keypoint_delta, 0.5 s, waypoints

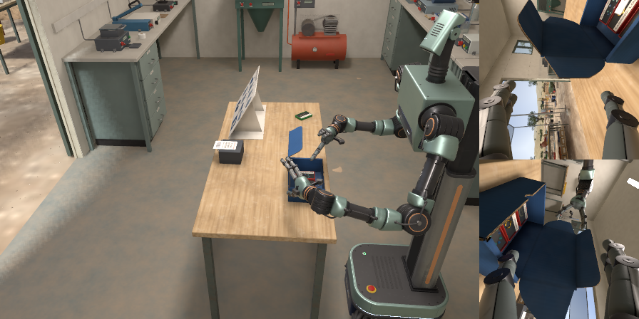R 321 1001 1557, -58 4 -81, 20 -96 -19, 126, tips 0 -73 147, 12 74 147, -12 74 147. L 156 958 1275, -42 19 89, 11 98 -15, 126, tips 0 75 145, 12 -74 147, -12 -74 146. Base. Camera 1955, -2 56 83, 100 4 0

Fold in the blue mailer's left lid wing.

R500508502503504500497503500t500477487i500499500m500500500 L494485544501504497492505498t500500500i500499500m500500500 B500500500
